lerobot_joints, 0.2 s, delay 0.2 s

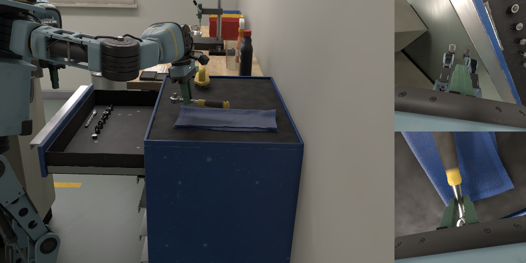R joints 83 72 -74 99 75 -90 88, 450 -477 181, 9 -14 -99, -88 -48 -2, 15. L joints 102 22 -105 133 -99 78 -68, 251 57 144, 1 -1 -100, 1 -100 1, 0. Torso joints 507. Camera -463 -1467 654, 64 66 -40, 72 -69 1
{"right_j1.pos": 83.4, "right_j2.pos": 71.8, "right_j3.pos": -73.7, "right_j4.pos": 99.1, "right_j5.pos": 75.5, "right_j6.pos": -89.9, "right_j7.pos": 87.8, "right_grip.pos": 13, "left_j1.pos": 102.4, "left_j2.pos": 21.8, "left_j3.pos": -104.6, "left_j4.pos": 133.1, "left_j5.pos": -98.5, "left_j6.pos": 78.2, "left_j7.pos": -67.6, "left_grip.pos": 0, "t1.pos": 507.4}

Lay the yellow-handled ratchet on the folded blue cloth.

{"right_j1.pos": 82.8, "right_j2.pos": 69.4, "right_j3.pos": -72.4, "right_j4.pos": 81.2, "right_j5.pos": 74.7, "right_j6.pos": -85.4, "right_j7.pos": 66.7, "right_grip.pos": 0, "left_j1.pos": 102.4, "left_j2.pos": 21.8, "left_j3.pos": -104.7, "left_j4.pos": 133.1, "left_j5.pos": -98.6, "left_j6.pos": 78.2, "left_j7.pos": -67.6, "left_grip.pos": 0, "t1.pos": 507.4}
